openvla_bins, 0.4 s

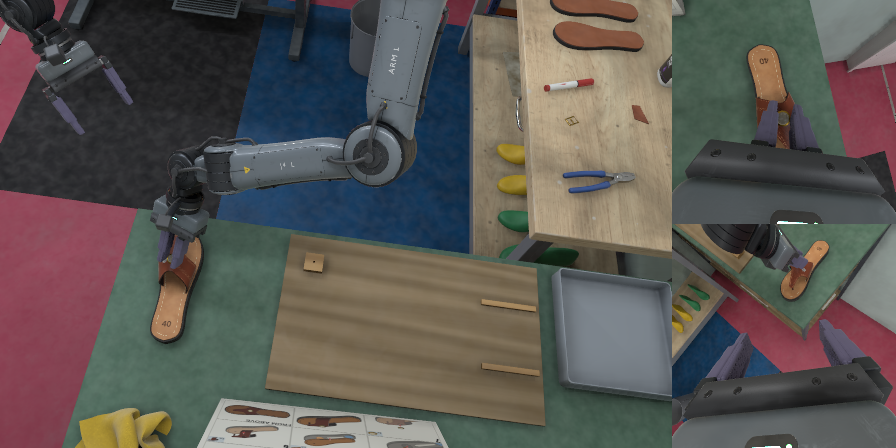R -441 -210 1035, 39 75 54, -74 60 -30, 94. L -330 67 1093, -33 82 47, -89 -44 14, 20. Base. Camera 1119, 8 -45 -89

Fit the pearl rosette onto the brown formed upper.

128 128 128 128 128 128 255 128 129 130 128 128 128 85 128 128 128
